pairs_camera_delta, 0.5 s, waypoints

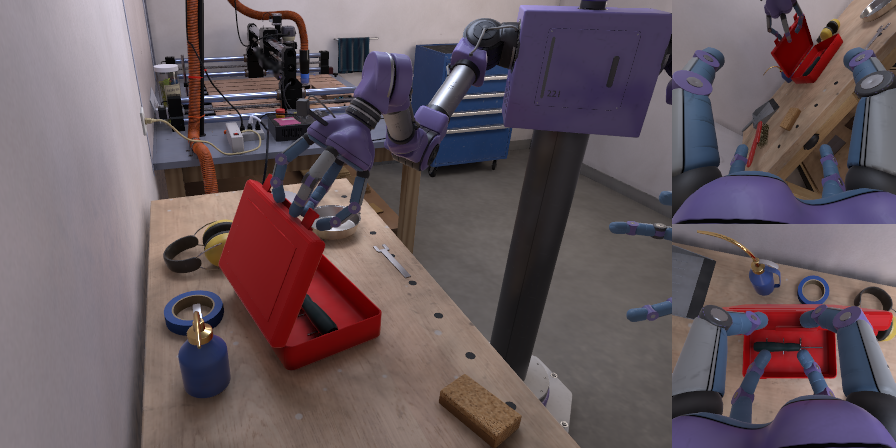R -60 -29 863, -55 83 9, 12 -3 99, 69, tips 0 -44 178, 45 0 179, 0 44 179, -44 0 178. L 511 59 780, -100 4 5, 2 -47 88, 195, tips 0 110 179, 110 0 179, 0 -110 179, -110 0 179. Camera 624, 1 -88 -47

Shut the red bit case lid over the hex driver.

R: position x=+64 y=+39 z=+63 rotation rx=-4.3 ry=-3.4 rz=+7.1 grip=-1 index index_x=+0 index_y=+0 index_z=+0 middle middle_x=+0 middle_y=+0 middle_z=-1 ring ring_x=+0 ring_y=+0 ring_z=+0 | L: position x=+0 y=+0 z=+0 rotation rx=+0.0 ry=+0.0 rz=-0.1
